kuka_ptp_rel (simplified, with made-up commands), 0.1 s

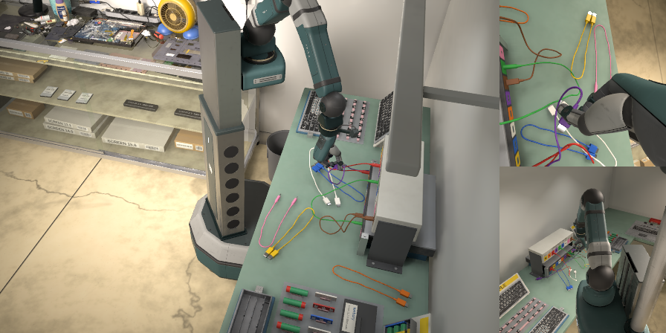R joints 85 39 98 43 91, 142 -521 193, 60 5 -80, -80 -6 -60, 0, tips 46 47 118, 20 45 120, 5 40 64. Torso joints 759. Base. Camera -495 -1496 1255, 24 68 -69, 95 -33 0

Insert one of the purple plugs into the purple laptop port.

PTP_REL {A1 0.06, A2 1.48, A3 -1.56, A4 0.09, A5 6.81}
